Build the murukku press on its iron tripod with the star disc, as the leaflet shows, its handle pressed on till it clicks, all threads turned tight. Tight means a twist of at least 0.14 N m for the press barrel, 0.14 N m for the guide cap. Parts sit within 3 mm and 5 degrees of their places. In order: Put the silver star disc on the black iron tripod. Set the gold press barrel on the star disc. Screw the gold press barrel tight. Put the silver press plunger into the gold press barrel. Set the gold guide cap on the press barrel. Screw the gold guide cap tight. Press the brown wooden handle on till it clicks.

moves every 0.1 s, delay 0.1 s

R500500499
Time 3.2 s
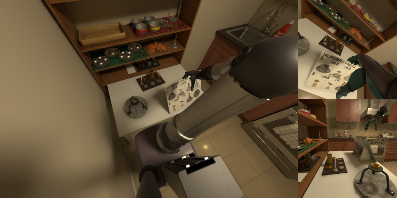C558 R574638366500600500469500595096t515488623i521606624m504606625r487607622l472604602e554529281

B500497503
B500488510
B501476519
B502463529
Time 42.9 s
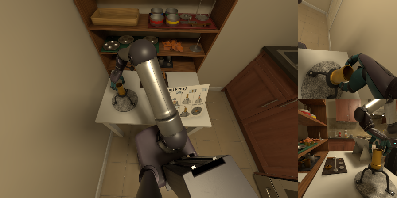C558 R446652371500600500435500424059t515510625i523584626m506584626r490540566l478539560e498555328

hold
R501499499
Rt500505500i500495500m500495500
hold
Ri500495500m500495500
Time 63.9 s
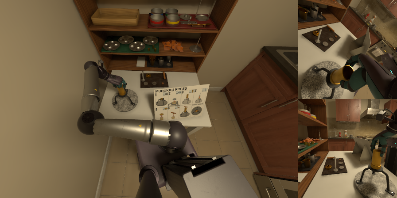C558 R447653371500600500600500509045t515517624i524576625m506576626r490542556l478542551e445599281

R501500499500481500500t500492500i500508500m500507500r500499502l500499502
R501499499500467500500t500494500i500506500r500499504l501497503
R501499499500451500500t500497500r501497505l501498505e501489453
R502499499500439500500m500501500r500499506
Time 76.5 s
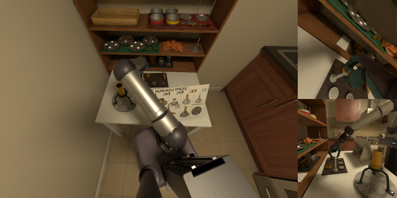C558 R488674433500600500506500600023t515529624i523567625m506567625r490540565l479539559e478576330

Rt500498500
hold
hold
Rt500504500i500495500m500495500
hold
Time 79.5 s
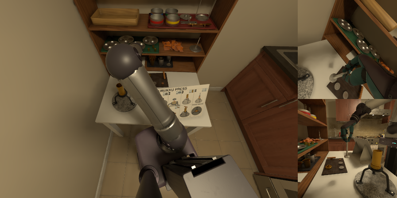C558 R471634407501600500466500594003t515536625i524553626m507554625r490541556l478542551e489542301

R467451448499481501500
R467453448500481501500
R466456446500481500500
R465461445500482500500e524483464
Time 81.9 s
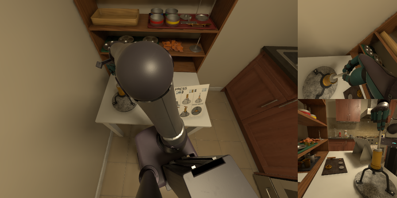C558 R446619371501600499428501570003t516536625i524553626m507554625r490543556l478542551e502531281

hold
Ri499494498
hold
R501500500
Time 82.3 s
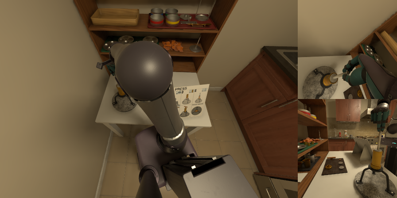C558 R446620371501600499428501570003t516536625i524553626m507554625r490543556l478542551e502531281

R501510500
R502522499
R502533499
R502538499
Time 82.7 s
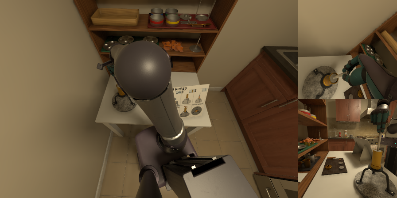C558 R446624371501600499428501570003t516536624i525554626m507554625r490543556l478542551e500532284

R503539499
R503538499
R503530499
R502522499e494505511
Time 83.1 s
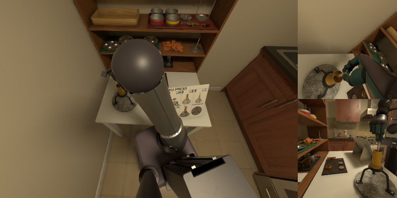C558 R446635371501600499428501570003t516536624i525554626m507554625r490543556l478542551e498533288

R501512499e496503506
Re497502502
R501501499
hold
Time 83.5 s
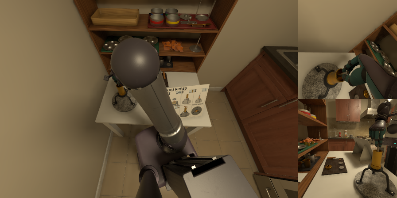C558 R446641371501600499428501570003t516536624i525554626m507554625r490543556l478542551e497535291

hold
R501499499t501509497i498495498m499495498
Rt500503499i499498499m500498499
Rt500499500i500501500m500501500
Rt500497500i500503500m500504500
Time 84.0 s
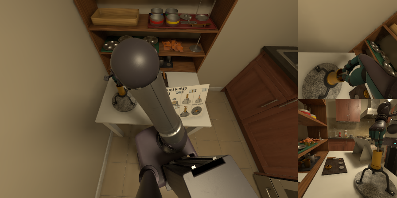C558 R446641371500600499428501570004t516535625i524554626m506554625r490543556l478542551e497535291

Rt500495500i500505500m500505500
Rt500488500i500515500m500514500r500498504l500498504
Rt500493500i500512500m500511500r500499504l500499503
Ri499507500m500507500r500498507l501498506
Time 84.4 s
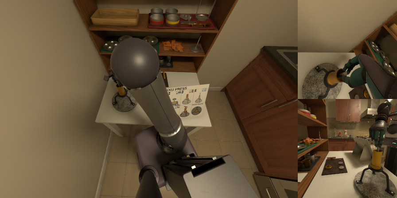C558 R446641371500600499428501570017t516529625i525561626m507561625r490542557l478541552e497535291

Rt499501500m500501500
Rr500500503l501499504
Rr500500502
Rr500500502l500500502
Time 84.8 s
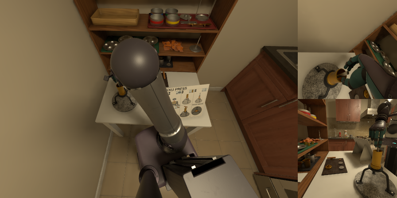C558 R446641371501600499428501570027t515526625i524568626m507568625r490541564l479539558e497535291

hold
Rr500500501
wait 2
R502487499t500489500i500511500m500511500
R503475501t500477500i500522500m500523500
R507472507i500520499
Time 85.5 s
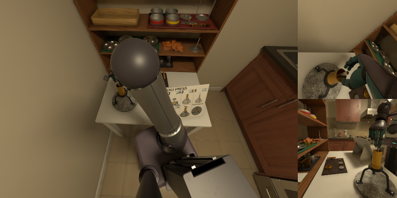C558 R446639371500600499428501570038t515521625i524574626m507574625r490541565l479539560e497535290

R514479516i500512499
R523493530500501500500
R531506543500502500500e497509528
R537516551e495514539
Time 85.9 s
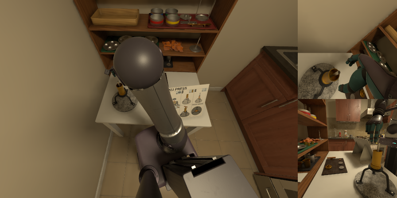C558 R450634377501600500429501570072t515503625i524590625m507590625r490541565l479539560e499534290

R540522555501502501500e495517546
R541527555501502501500e498520550
R542529555501503501500
R541532554500503500500
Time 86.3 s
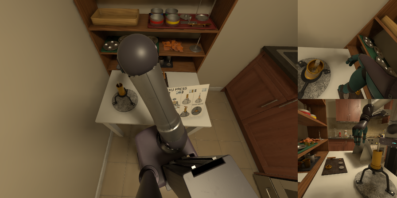C558 R462641393500600500430500572073t515503625i524590625m507590625r490541565l479539560e497539302

R541533555
R540534554500502500500
R540535553501502500500
R540536552501503501500
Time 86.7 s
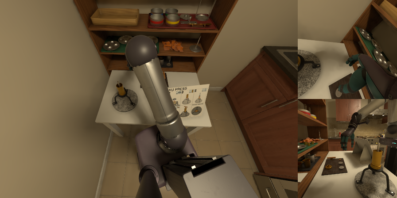C558 R474651411501600499432501573073t515503625i524590625m507590625r490541565l479539560e498547319

R540537552e511543549
R539539551501503501500e512547547
R538540551e514551546
R537542550500503500500
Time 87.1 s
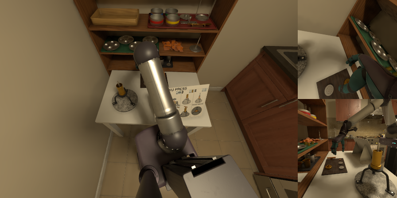C558 R486663427500600500434500575073t515503625i524590625m507590625r490541565l479539560e501560334

R536543548
R534546546501503500500
R531547542
R525545532501502500500
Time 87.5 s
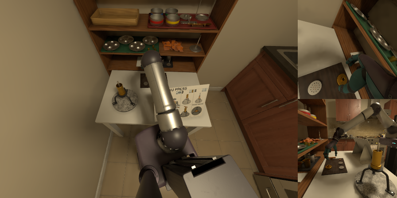C558 R498679444500600499436501577073t515503625i524590625m507590625r490541565l479539560e509582350

R518539522
R510526512
hold
hold
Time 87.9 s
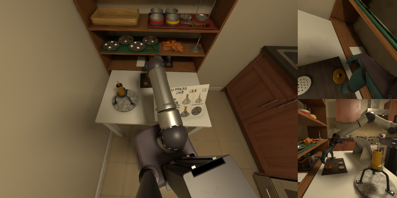C559 R502688449500600499437501577073t515503625i524590625m507590625r490541565l479539560e512592354

hold
hold
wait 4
R500507499
R500514499
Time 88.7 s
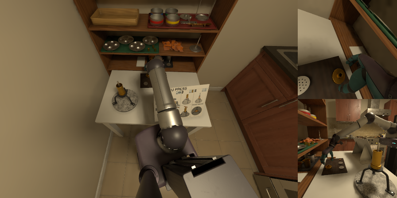C558 R502689450500600500437500578073t515503625i524590625m507590625r490541565l479539560e513593354

R500521499
R501523499
R501524499
R501523499
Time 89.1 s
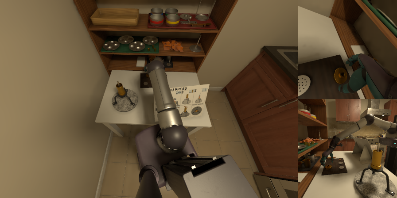C558 R502694450500600500437501577073t515503625i524590625m507590625r490541565l479539560e514597355

R500519499
R500514499
hold
hold
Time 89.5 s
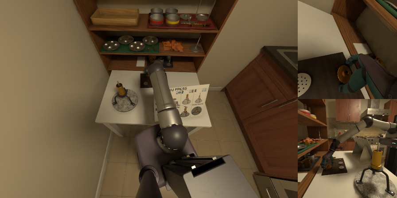C558 R502701450500600500437501577073t515503625i524590625m507590625r490541565l479539560e515602356

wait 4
R500500499
hold
hold
R500499499t500503500i500494500m500495500
hold
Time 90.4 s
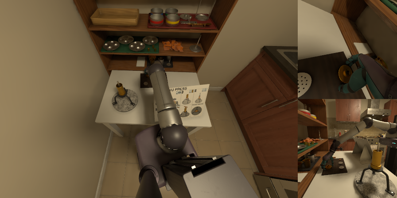C558 R502702450500600500437500578073t515503625i524590625m507590625r490541565l479539560e515603356

Rt500503500i500494500m500495500
Rt500503500i500495500m500495500
Rt500503500i500495500m500495500
Rt500503500i500495500m500495500
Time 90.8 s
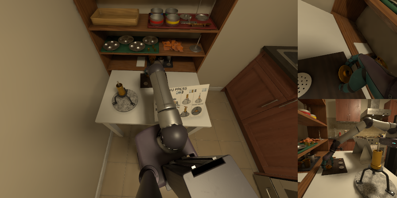C558 R502702450500600500437500578061t515507625i524582625m507583625r490541565l479539560e515603356

Rt500503500i500495500m500495500
Rt500503500i500501500m500495500
Rt500504500i500502500m500495500
Ri500497500m500498500
Rt501512499i499492499m500495498r500500498l500500498
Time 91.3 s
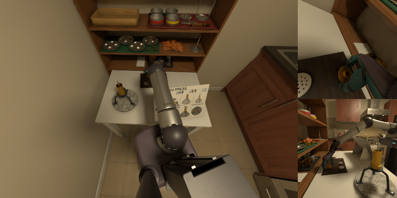C558 R502702450500600500437500577054t515510625i524579625m507578626r490541565l479539560e515603356

Rt501520497i499488498m499491497r500500497l501500497
R500497499t501522497i499490499m499490497
R500493499t501523497i499488499m500488498r500500497l501501497e497499500
R500483499500498500500r500500497e497492498
R499469498500494500500i499488498m500488497l500500498e497484497
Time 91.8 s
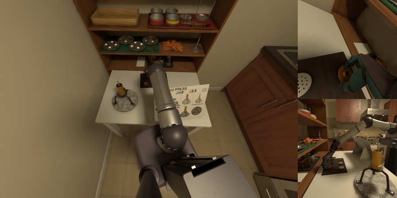C558 R502701449500600500437501577051t515511624i524577626m506577625r490541562l479539556e515602356

R497456494500488500500r500500497l500500498e499475495
R493447487500482500500
R488444480500478500500m500489497r500501497l500501498
R483444474500476500500
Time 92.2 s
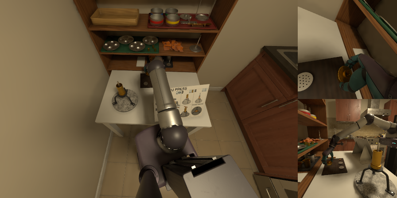C559 R501689448501600500427500569051t515511625i524576625m506577625r490541559l479540554e514595355

R479447469500475501500
R477450466500475500500r499501499l500501499
R476452464499474500500
R474454461499474500500e490468483
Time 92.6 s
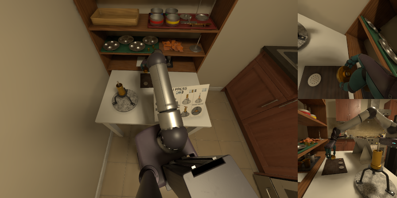C558 R494673439500600501412500548051t515511625i524576625m506577625r490542557l478541552e513582351

R473456460499474500500
R472458459499475500500
R471459457499475500500
R471461456499474500500
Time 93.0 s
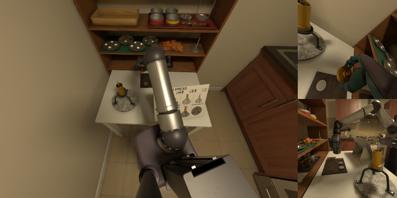C558 R486659427500600500402500522051t515511625i524576625m506577625r490542557l478541552e511571345

R470462455499474500500
R470463455499474500500
R469464455499474500500
R469466455500475500500e487479479
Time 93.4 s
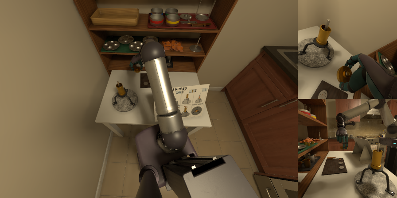C558 R476648414500600500400501495051t515511625i524576625m506577625r490542557l478541552e508562339

R469467454500475500500e486481478
R468468453500475500500e486482478
R468470452499474500500e488484479
R468471452499474500500e489485480
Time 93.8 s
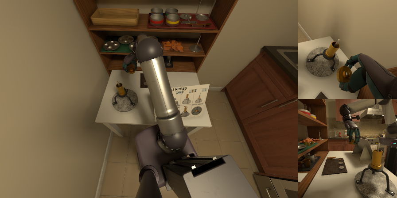C558 R466638400501600501405501468051t515511625i524576625m506577625r490542557l478541552e504555331

R468473451499474500500e489486480
R467475451499475500500e488487479
R467480450499475500500e488490480
R467485451500476501500e487492481
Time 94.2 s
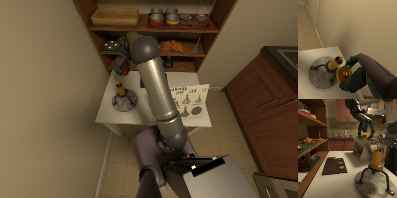C558 R456630385501600500418501443051t515511625i524576625m506577625r490542557l478541552e501551325

R472495457500478501500e488496486
R479506468500482500500
R488511479499487500500
R495510490
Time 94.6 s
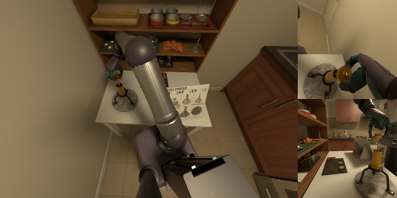C558 R447629373500600501433501426051t515511625i524576625m506577625r490542557l478541552e497548319

hold
hold
hold
hold
hold
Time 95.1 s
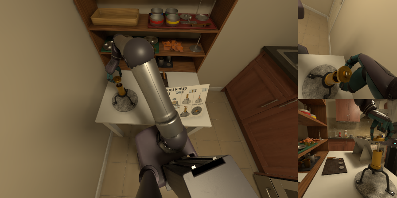C558 R446631371500600500436500423051t515511625i524576625m506577625r490542557l478541552e496549320

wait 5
R502499499
hold
hold
R502498499
hold
hold
R501506498
R501513498
R501519498
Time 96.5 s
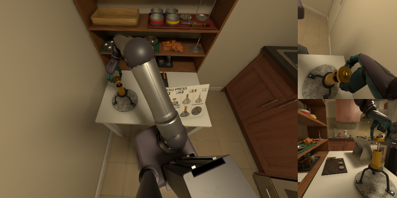C558 R446632371500600500436500423051t515511625i524576625m506577625r490542557l478541552e496550320

R501521498
R501522499
R502522499
R502521499
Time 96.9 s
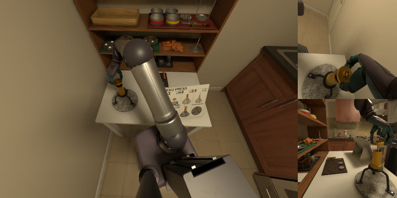C558 R446639370500600499436500423051t515511625i524576625m506577625r490542557l478541552e495552322

R502520499
R501517499
R501513499
hold
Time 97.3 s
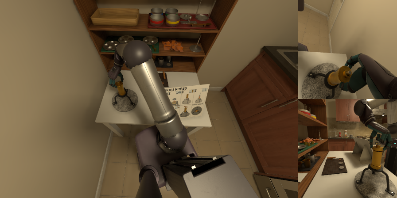C558 R446645370500600500436500423051t515511625i524576625m506577625r490542557l478541552e494553323

hold
hold
R503500500500508500500
R503500501500517500500e502492493
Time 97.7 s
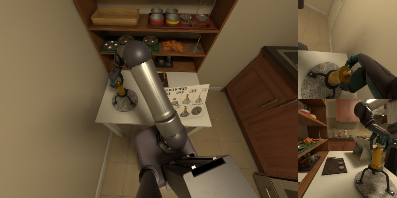C558 R446646370500600500436500423051t515511625i524577625m506577625r490542557l478541552e494554324

R503499501500530500500
R503499501500542501500
R502500501500555501500
R503500501500565501500e510469461
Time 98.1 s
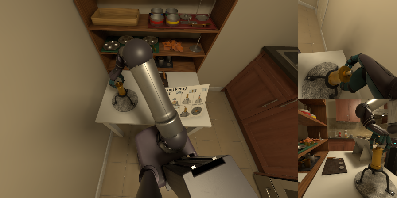C558 R446647370501600500419501441051t514512625i524577625m506578625r490542557l478541552e495550320

R503499500500571500500
R503499500500573500500
R503499500501572500500
R504500499501570500500t504522497i498488498r500501499l500501499
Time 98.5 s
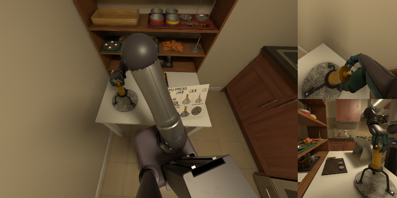C558 R446647371501600499400501508051t514512625i524577625m506577625r490542557l478541552e498541308

R504500499501564501500e479493450
R504500498501557501500
R503500498501551501500
R503501498501550500500
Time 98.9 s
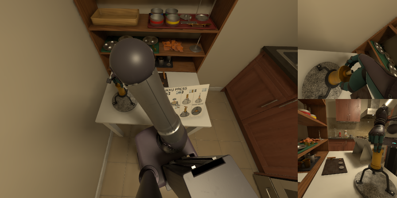C558 R446647371501600499429501571051t516512625i524578625m506578625r490543556l478542551e493537293

R502500498501551500500
R502499498501554499500t500521497i498486498m500487497e409581418
R501498498502557499500
R500498498502561499500
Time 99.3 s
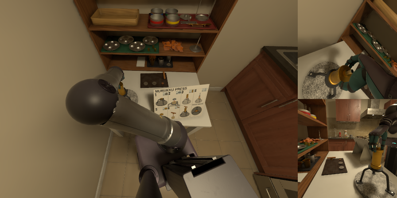C558 R447647372499600498476502597051t517512625i524578625m506578625r490543556l478542551e471549272

R500498498502565499500t498521497
R500498498502569499500e456598495
R501499498501572498500
R501499498501574498500
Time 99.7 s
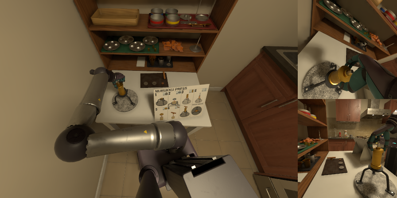C558 R447647372499600499541502591051t514512624i523578625m506578625r490543556l478542551e451580259

R501499498500572498500
R501499498500567498500e494528560
R501499498500552498500t504521497i499487498
R501499498500533499500
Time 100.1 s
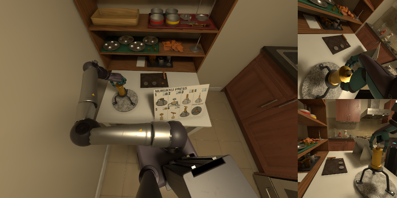C558 R447647371499600500593501538051t513512624i523578625m506578626r490543556l478542551e445596273

hold
hold
hold
hold
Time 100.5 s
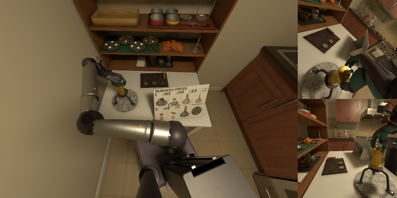C558 R447647371500600500599500510051t514512625i524578625m506578626r490543556l478542551e445598280

hold
R500502499500502500500t501511499i499493499m500493499
R500504499t501500500i500499500m500499500
R500504499500498500500t500498500i500502500m500502500
